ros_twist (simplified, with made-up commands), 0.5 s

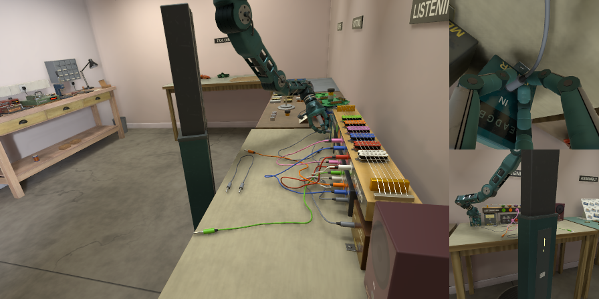R 511 195 44, 34 -18 -92, 19 97 -12, 15, tips 0 -21 152, 11 6 151, -12 7 151. Base. Camera -30 -1035 505, 2 92 -38, 99 -7 -10

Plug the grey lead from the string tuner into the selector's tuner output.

twist: {linear: {x: -0.061, y: 0.019, z: 0.074}, angular: {x: 0.05, y: -0.10, z: 0.21}}
gripper: {position: 0.029}
thumb: {thumb_x: 0.000, thumb_y: -0.002, thumb_z: 0.000}
index: {index_x: 0.003, index_y: 0.002, index_z: 0.000}
middle: {middle_x: 0.000, middle_y: 0.002, middle_z: 0.000}
cmd_vel: {linear: {x: 0.000, y: 0.000}, angular: {z: 0.000}}
